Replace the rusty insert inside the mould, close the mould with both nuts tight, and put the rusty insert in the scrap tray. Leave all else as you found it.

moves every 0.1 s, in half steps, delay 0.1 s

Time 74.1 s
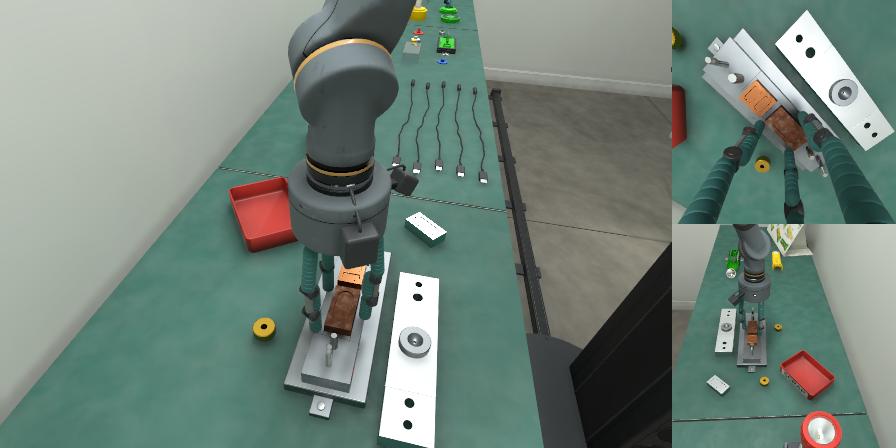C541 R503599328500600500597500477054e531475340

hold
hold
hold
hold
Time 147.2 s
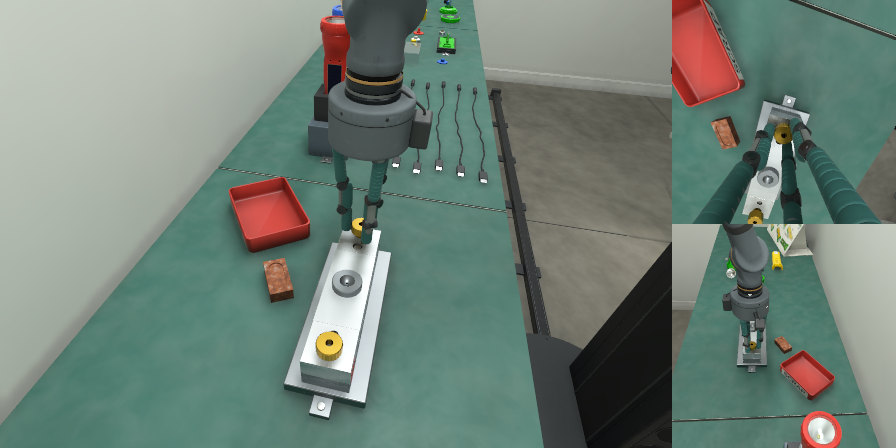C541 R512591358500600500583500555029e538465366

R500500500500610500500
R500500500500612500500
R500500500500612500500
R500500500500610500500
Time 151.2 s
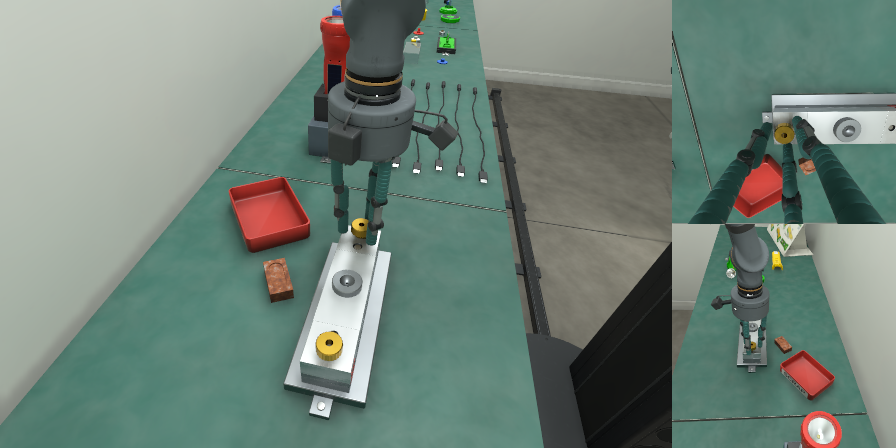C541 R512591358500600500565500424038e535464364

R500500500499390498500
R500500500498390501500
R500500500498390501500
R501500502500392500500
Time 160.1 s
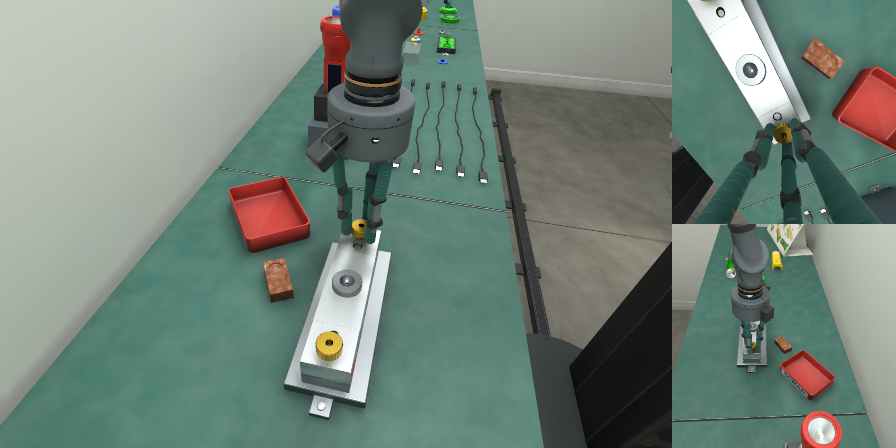C541 R512592358500600500401500516028e533463361

R499500498502610499500
R499500498502596499500
R499500498500582500500
R500500500500562500500
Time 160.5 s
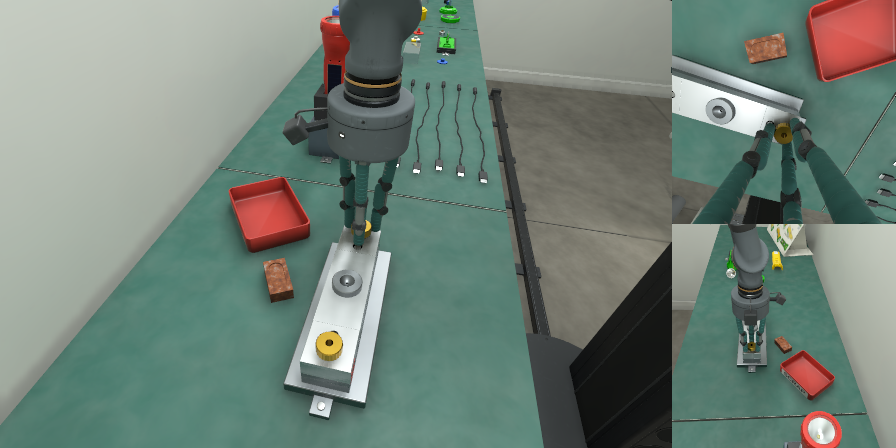C541 R512592358500600500435500576029e532463360

R500500500500546500500
R500500500500528500500
hold
hold
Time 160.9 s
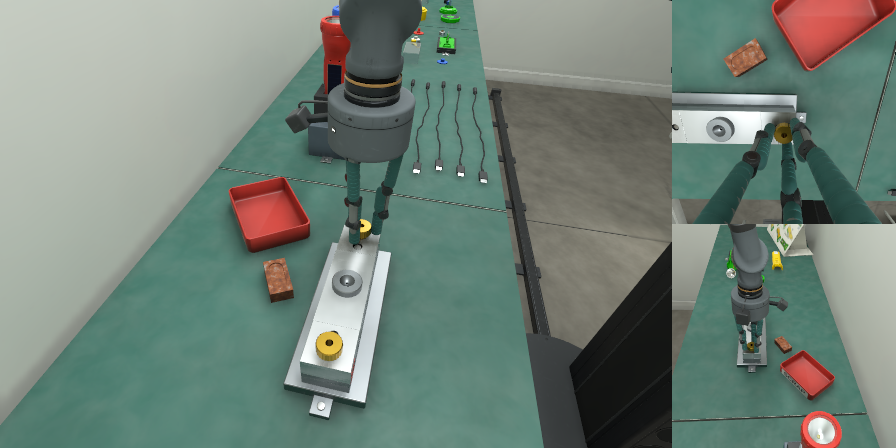C541 R512592358500600500451500587029e532463360

R500500500500506500510
R500500500500504500509
hold
hold
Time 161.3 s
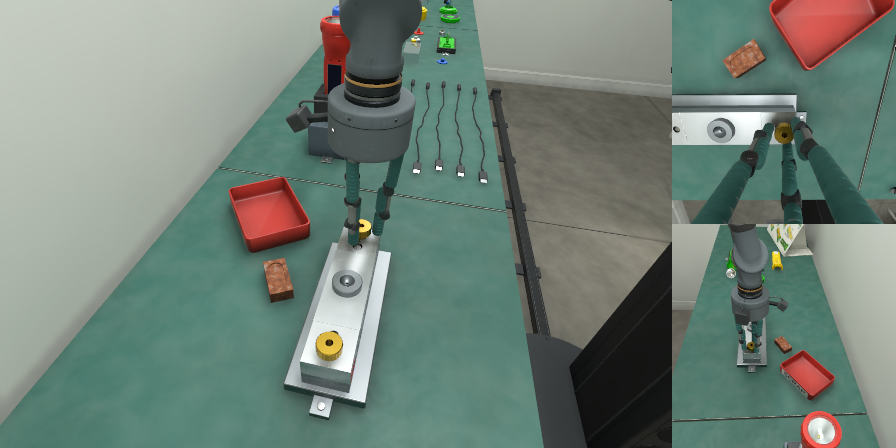C541 R512592358500600500452500588038e532463360

hold
hold
R499472498500500500530
R495446498500494500500
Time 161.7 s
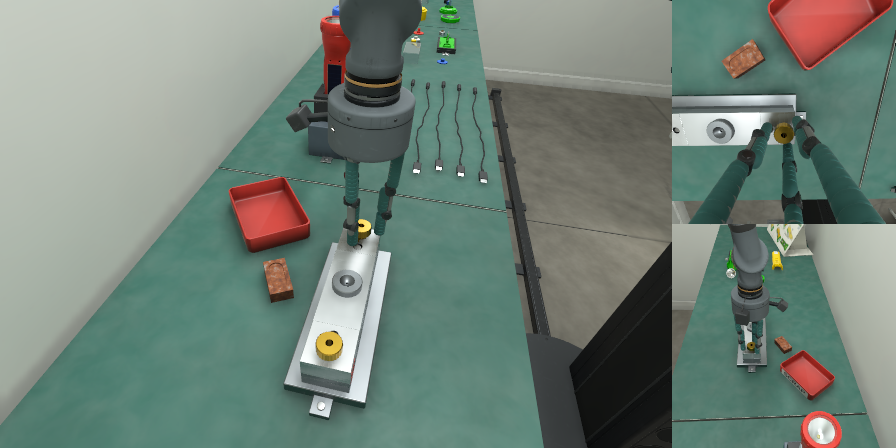C541 R512590358500600500453500588039e533461360

R471450489500458500500
R442474480499420498500
R423502474499400498500
R416522472500394500500
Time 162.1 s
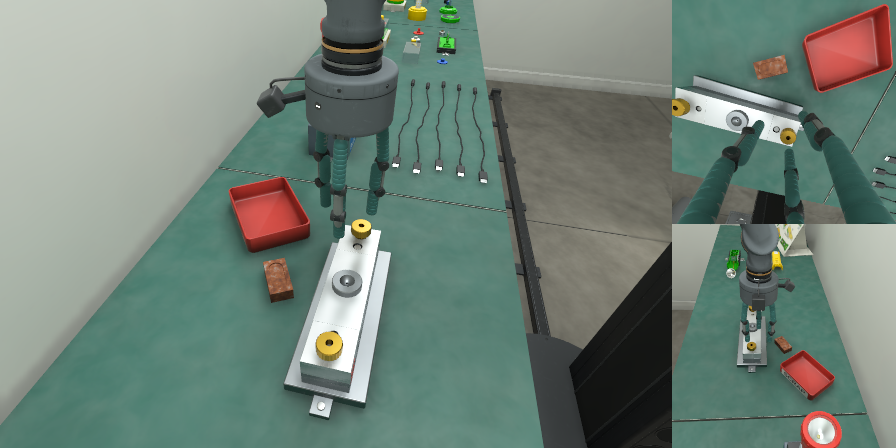C541 R501583354501600500416500555068e534461358

R418534471498394501500
R425542473498398501500
R442548480499418503500
R459546486499442503500
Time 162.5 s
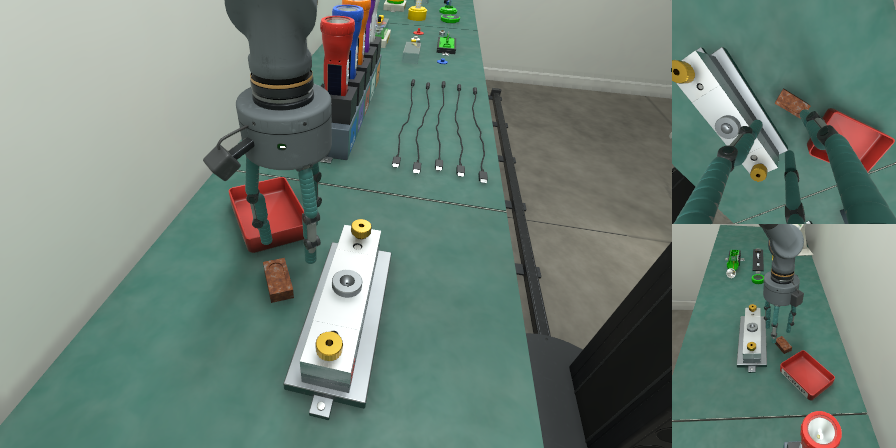C541 R486592349501600500401501486068e527477355

R478532493499468503500
R493516498
R498506501
hold
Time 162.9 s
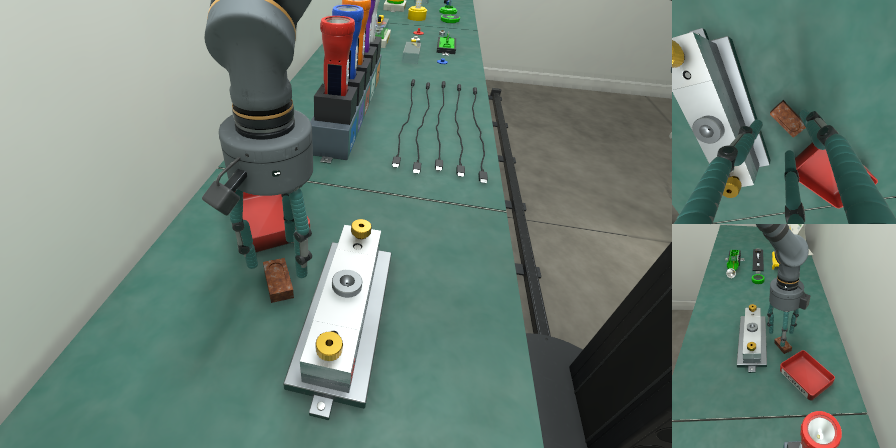C541 R483596348501600500404501472068e525482355

hold
hold
hold
R500526500500500500497
R501550502
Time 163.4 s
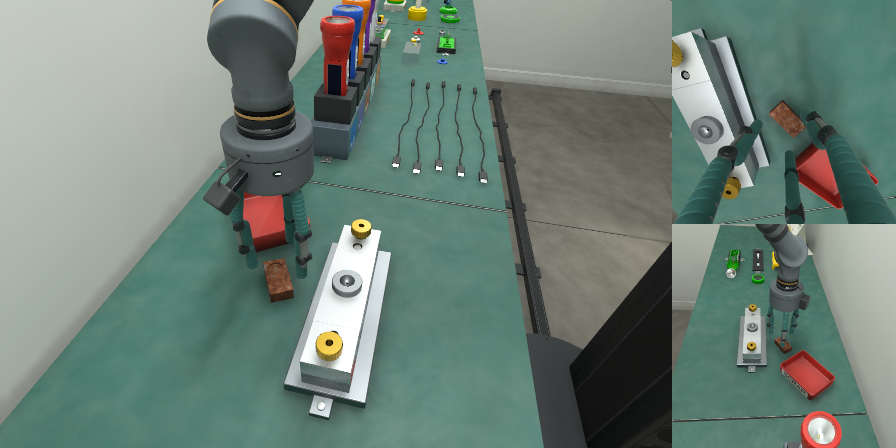C541 R483598348500600500404500473067e525484355

R501554502
R498538501
R500518500
R500504500
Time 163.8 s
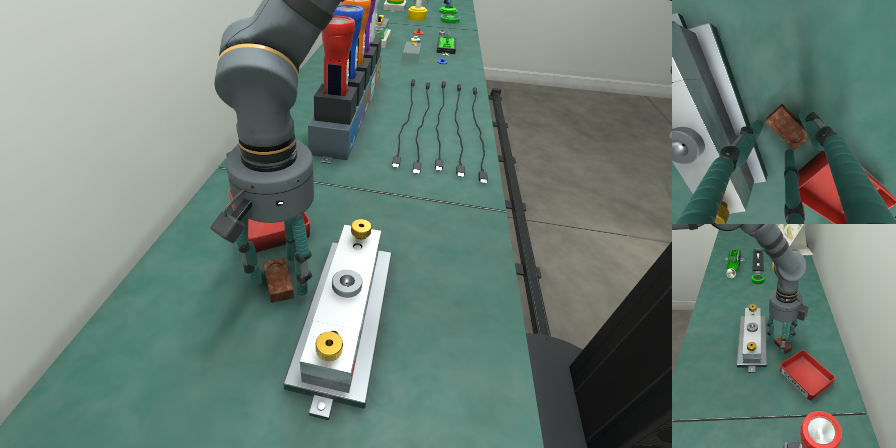C541 R483607348501600500404501473065e524491355

hold
R500500500500500500475
hold
R500500500
hold
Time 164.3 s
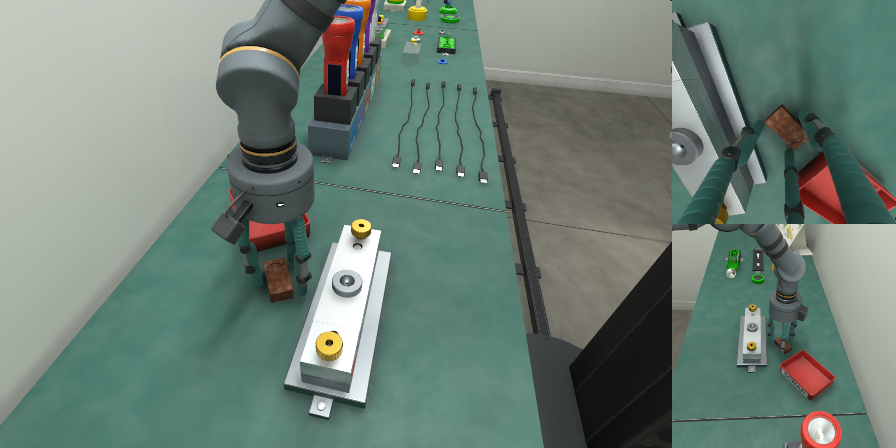C541 R483607348500600500404500473056e524491355

hold
hold
hold
hold
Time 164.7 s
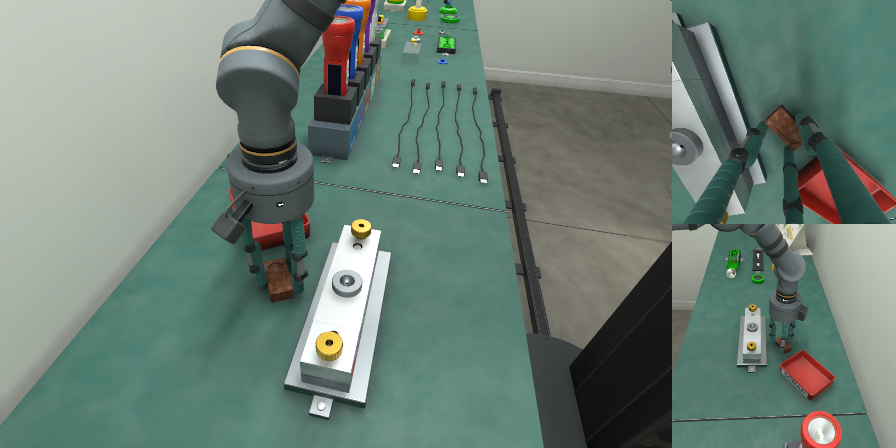C541 R483607348500600500404500472050e524491355

hold
hold
R500494500
R501484502
R496456514500496500500
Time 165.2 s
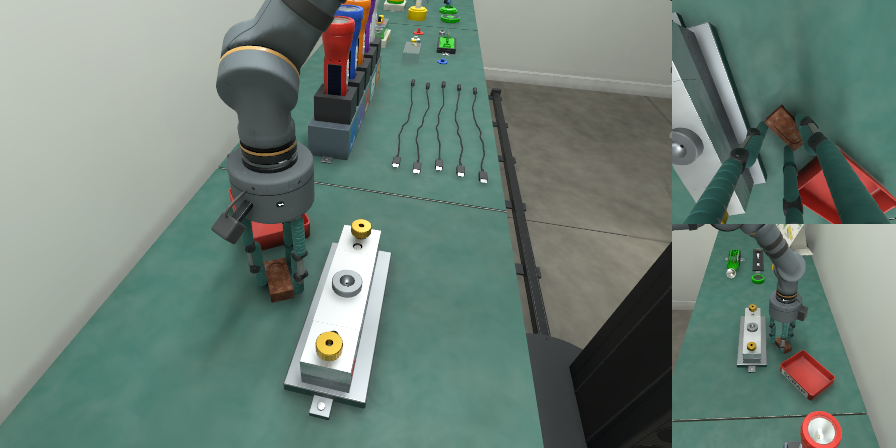C541 R483606348501600500404501473049e524490355

R493432534500494500500
R486428568500492500500
R479444598500490500500
R475472617498490501500
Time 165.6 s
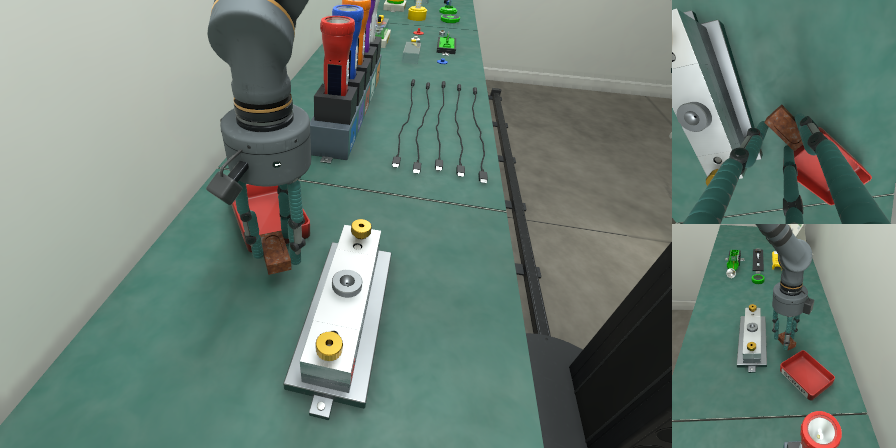C541 R481594359500600501405500468049e525481364

R475492617498492501500
R481508593500494500500
R487514561501494502500
R493514528
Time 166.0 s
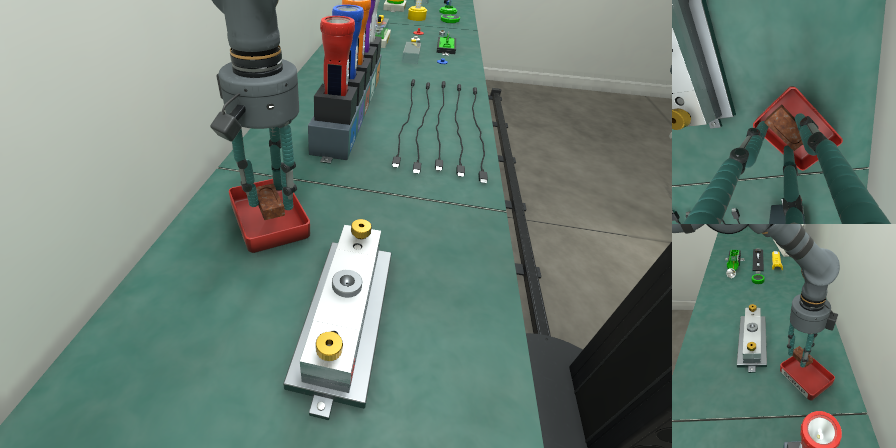C541 R477593381501600499407501462049e525487378

R496508508
hold
hold
R500498500
